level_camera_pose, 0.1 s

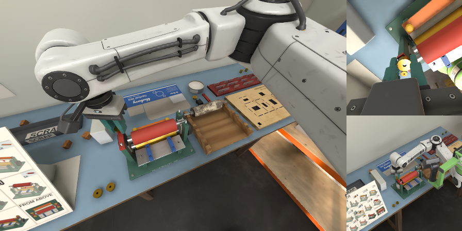R -180 315 212, 0 100 0, 100 0 -7, 24. Base. Head -25 50. Camera 474, 0 76 64, 100 0 0
R455579303500600500600500493024 B500500500 E500500

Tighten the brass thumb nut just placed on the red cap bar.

R455579303500600500585500448034
